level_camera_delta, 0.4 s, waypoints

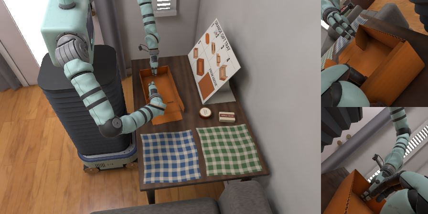R -56 1001 872, -7 82 57, -10 -58 81, 49, tips 13 9 104, 17 71 106, 3 70 105. L -50 1043 1059, -1 100 0, -17 0 99, 3, tips 14 -31 104, 17 -47 105, 4 -47 105. Base. Camera 1063, -1 79 61, 100 1 0

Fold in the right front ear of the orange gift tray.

R476500515500488500499t501502500i500500500m500501500 L500502501500500500497t503472486i500519491m500510495 B500500500
